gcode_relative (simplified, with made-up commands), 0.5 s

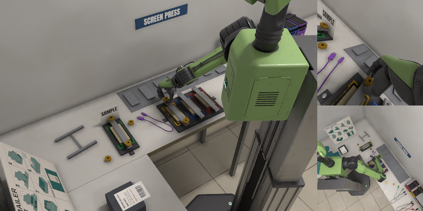R 291 -442 52, 0 -1 -100, 71 -70 1, 34, tips 15 22 124, 24 71 126, 7 72 125, -10 40 66. Base. Camera 350 705 1128, -1 -71 -70, -100 3 -1

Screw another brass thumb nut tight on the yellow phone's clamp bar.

G91 G1 X0.0 Y0.0 Z0.0 A0.0 B0.0 C0.0 S5.3
M100 (thumb) 2.3 23.8 -6.3
M100 (index) -0.7 -14.4 -3.5
M100 (middle) -0.9 -14.4 -4.2
M100 (ring) 0.0 0.0 -3.1
